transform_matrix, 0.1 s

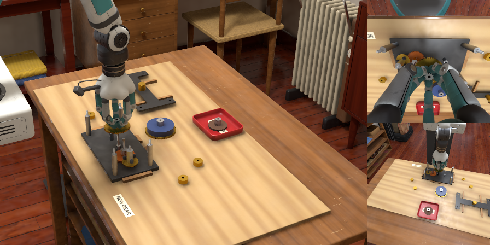R 423 81 874, 0 -1 -100, 81 58 0, 10, tips 0 -12 146, 12 -4 146, 8 11 146, -8 11 145, -12 -3 145. Base. Camera -70 -1248 1748, 39 75 -53, 89 -46 1
matrix: -0.582 0.813 -0.002 0.423 0.813 0.582 -0.005 0.081 -0.003 -0.004 -1.000 0.874; gripper: 0.010; thumb: 0.000 -0.012 0.146; index: 0.012 -0.004 0.146; middle: 0.008 0.011 0.146; ring: -0.008 0.011 0.145; little: -0.012 -0.003 0.145
base: 0.000 0.000 0.000

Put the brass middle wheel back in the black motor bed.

matrix: -0.583 0.813 -0.001 0.424 0.813 0.583 -0.004 0.081 -0.003 -0.003 -1.000 0.866; gripper: 0.013; thumb: 0.000 0.009 0.131; index: -0.017 0.009 0.123; middle: -0.010 -0.016 0.121; ring: 0.012 -0.010 0.123; little: 0.017 0.003 0.124
